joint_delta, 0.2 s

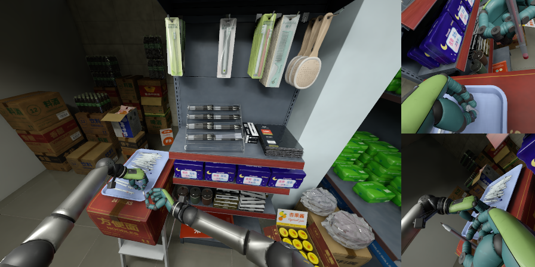R joints 41 2 -80 64 23 15 107, 480 279 898, -27 96 0, 96 27 1, 0, tips 19 36 106, 19 55 108, 7 45 63, -10 43 56, -22 41 51. L joints 34 39 -21 65 76 -75 -65, 590 360 826, -1 0 -100, -50 87 0, 2, tips 15 -38 124, 23 -54 125, 6 -55 125, -10 -40 61, -21 -40 55. Camera 139 6 1473, 84 6 -53, 7 -100 0

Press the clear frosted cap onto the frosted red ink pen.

R500500500500500500500501t501504498i501496498m500500500r500500500l500500500 L502504501510501493509498t501493498i500502499m501504499r500499498l500499498
